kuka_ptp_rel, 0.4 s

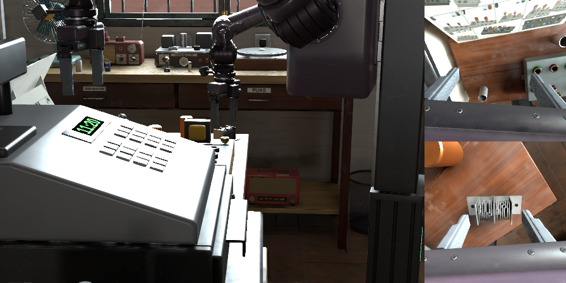R joints 101 71 -124 84 -67 6 123, 450 -485 71, 0 0 -100, -35 -94 0, 81. L joints -35 143 34 96 -70 38 134, 508 298 314, 0 0 -100, -2 -100 0, 110. Torso joints 806. Base. Camera -175 1540 561, 30 -92 -26, -95 -31 0

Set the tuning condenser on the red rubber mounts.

R: PTP_REL {A1 -3.26, A2 -1.10, A3 0.15, A4 -0.68, A5 2.73, A6 -0.63, A7 3.32}
L: PTP_REL {A1 -0.03, A2 0.03, A3 0.00, A4 -0.05, A5 0.01, A6 0.02, A7 -0.01}
